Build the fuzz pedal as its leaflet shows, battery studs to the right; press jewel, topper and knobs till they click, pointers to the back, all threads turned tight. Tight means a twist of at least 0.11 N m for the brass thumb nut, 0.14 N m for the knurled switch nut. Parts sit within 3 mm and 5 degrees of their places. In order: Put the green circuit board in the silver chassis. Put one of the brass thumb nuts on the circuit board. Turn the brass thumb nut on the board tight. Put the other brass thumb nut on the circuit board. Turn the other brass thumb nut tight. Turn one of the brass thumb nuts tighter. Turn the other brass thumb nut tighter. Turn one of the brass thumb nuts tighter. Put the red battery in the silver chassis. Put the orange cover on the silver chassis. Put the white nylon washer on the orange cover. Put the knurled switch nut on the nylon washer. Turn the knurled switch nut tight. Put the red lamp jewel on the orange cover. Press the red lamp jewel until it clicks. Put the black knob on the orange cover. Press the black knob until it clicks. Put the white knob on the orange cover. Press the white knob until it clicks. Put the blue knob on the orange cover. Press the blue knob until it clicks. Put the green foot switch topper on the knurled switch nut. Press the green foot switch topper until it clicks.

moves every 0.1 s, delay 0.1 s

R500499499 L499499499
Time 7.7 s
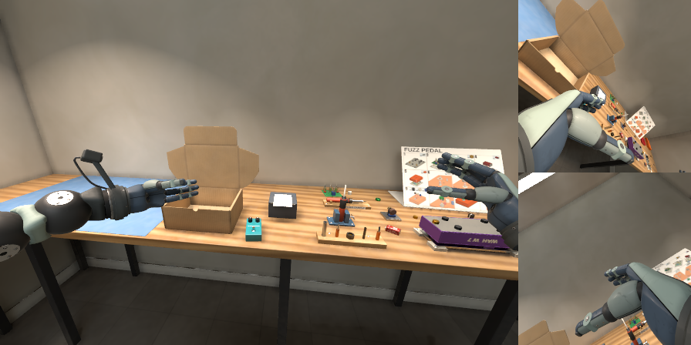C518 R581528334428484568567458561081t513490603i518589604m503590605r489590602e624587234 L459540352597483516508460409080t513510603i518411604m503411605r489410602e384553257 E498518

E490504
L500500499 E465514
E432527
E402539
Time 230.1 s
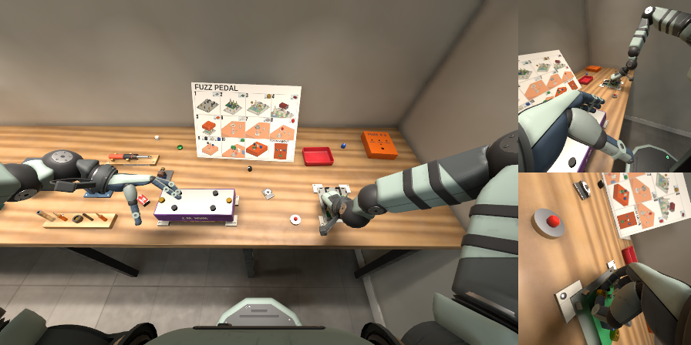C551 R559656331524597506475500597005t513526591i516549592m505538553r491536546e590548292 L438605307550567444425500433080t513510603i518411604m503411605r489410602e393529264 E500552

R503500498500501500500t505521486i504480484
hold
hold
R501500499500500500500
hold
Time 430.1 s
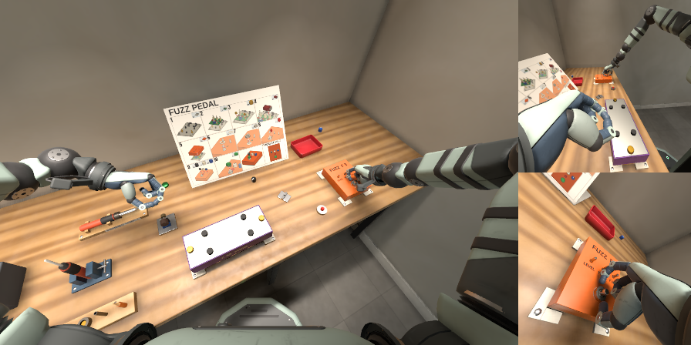C551 R586650354500600500492500600008t502525590i526553592m505537558r492534552e593545288 L438603307550567444425500434000t514466590i516458592m505463556r492465550e394528266 E500552

Rt505508499i496492498m500500501r500500501
Rt505504499i497495498
Rm500500501r500500501
Rt506503498i496497498
Rt507503498i495497498
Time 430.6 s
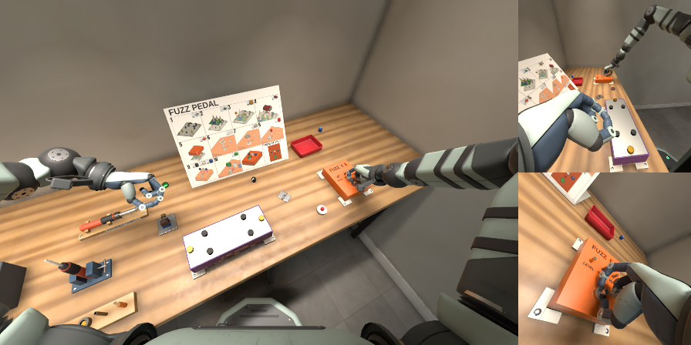C551 R586650354500600500491500600004t504527591i524550592m505537560r492534554e593545288 L438603307550567444425500434000t514466590i516458592m505463556r492465550e394528266 E500552

Rt509503498i495497498
Ri495497498
Rt510504498i495496498
Rt510504497i496496498
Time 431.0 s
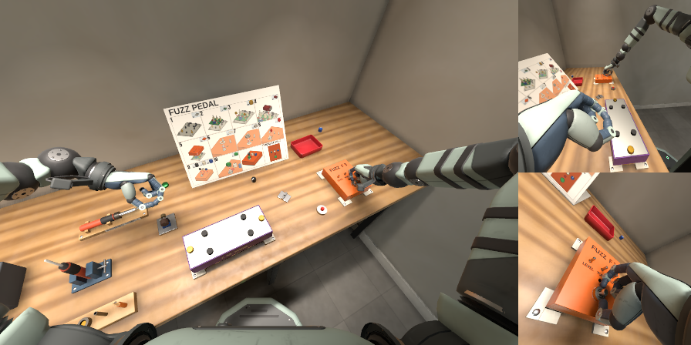C551 R587650354500600500491500600006t506526591i519552592m505537560r492534554e592545288 L438603307550567444425500434000t514466590i516458592m505463556r492465550e394528265 E500552

hold
Rt508498499i499502500
Rt507497499i499505500
Rt504496500i499506501
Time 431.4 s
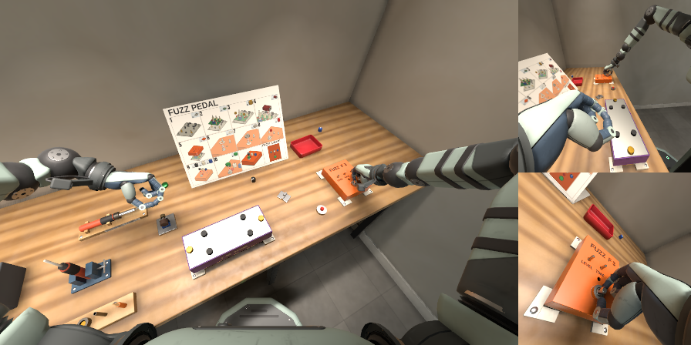C551 R587650354500600500491500600008t513524590i515553592m505537560r492534554e592545288 L437603307549567444425500434000t514466590i516458592m505463556r492465550e393528265 E500552

Rt498497500i503504500
R500499499t492499500i508500500
Rt488502500i511497500
Rt489503500i509496500
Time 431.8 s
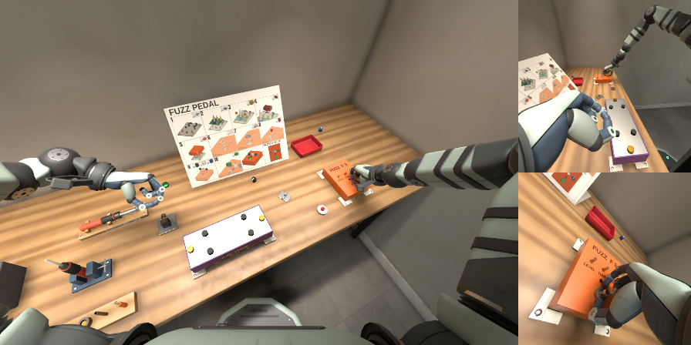C551 R586650354500600500492500600014t510521590i520558592m505537560r492534554e593544288 L438603307550567444425500434000t514466590i516458592m505463556r492465550e394528265 E500552

Rt495504500i504495500
Rt501506500i499493499
Rt505508499i496492498
Rt506506499i496494498
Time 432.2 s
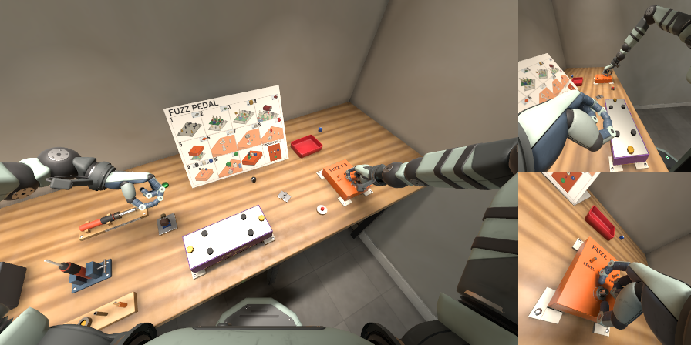C551 R586650354500600500492500600004t504527590i525550592m505537560r492534554e593544288 L438603307550567444425500434000t514466590i516458592m505463556r492465550e394528266 E500552

hold
Ri496497498
Rt506503498i495497498
Rt508502498i495497498
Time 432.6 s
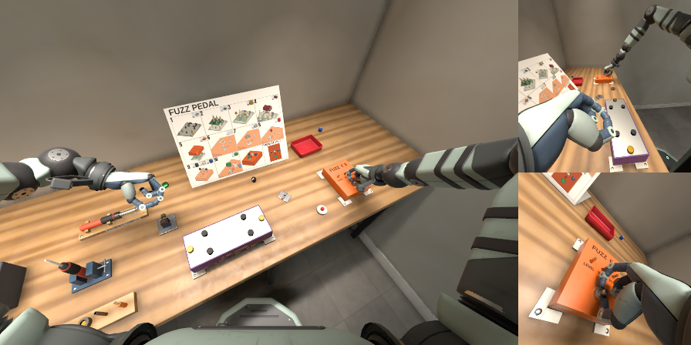C551 R586650354500600500491500600004t504527591i523551592m505537560r492534554e593544288 L438603307550567444425500434000t514466590i516458592m505463556r492465550e394528266 E500552

Rt509503498i495497498
Rt510503498i495496498
Rt510504498i496496498
hold
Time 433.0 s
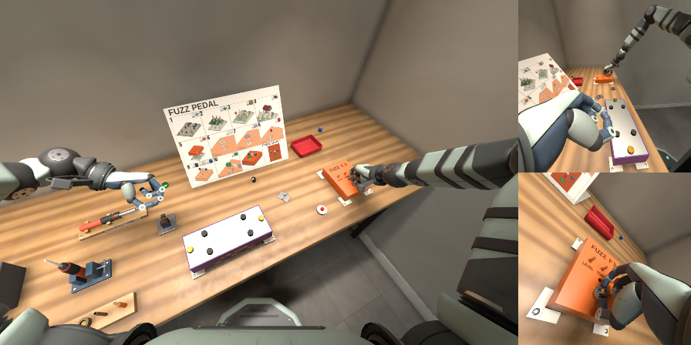C551 R587650354500600500491500600007t509525591i516553592m505537560r492534554e592544288 L437603307550567444425500434000t514466590i516458592m505463556r492465550e394528265 E500552

Rt507498499i498501500
Rt505498499i499503500
Rt503497499i499505500
R500499499t500497500i501504500
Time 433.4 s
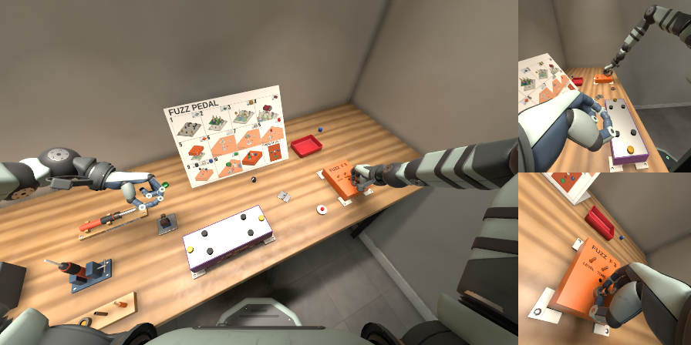C551 R586650354500600500491500600011t515523590i514556592m505537560r492534554e593544288 L438603307550567444425500434000t514466590i516458592m505463556r492465550e394528266 E500552

Rt494499500i505502500
Rt489501501i510498500
Rt488503500i511496500
Rt492504500i506495500
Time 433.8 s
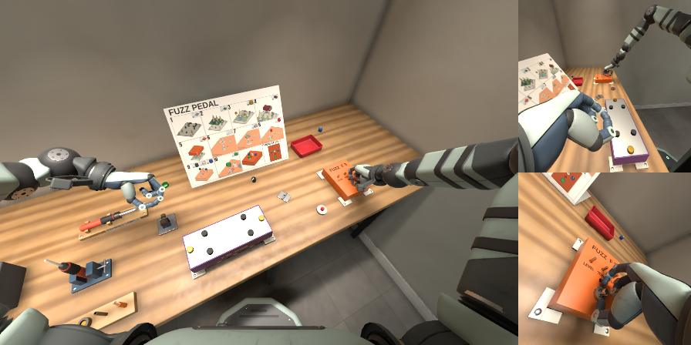C551 R586650354500600500492500600011t505523591i524556592m505537560r492534554e592544288 L438603307550567444425500434000t514466590i516458592m505463556r492465550e394528266 E500552

Rt499505499i501494499
Rt504507499i497493498
Rt505507499i496493498
Rt505504500
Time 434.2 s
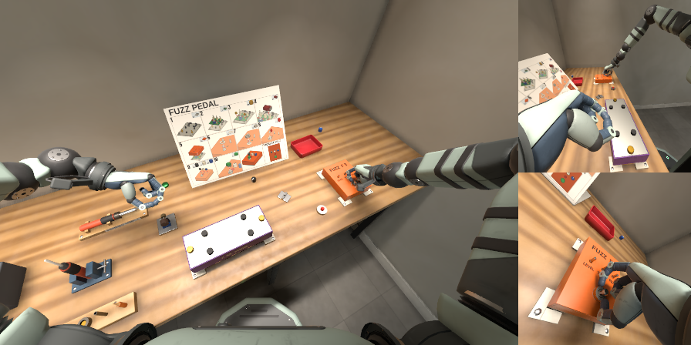C551 R586650354500600500492500600003t504528590i525550592m505537560r492534554e592544288 L438603307550567444425500434000t514466590i516458592m505463556r492465550e394528266 E500552

Rt505503499i497496498
Rt506503499i496497498
Rt507502498i495497498
Rt508502498i494497498
Rt509503498
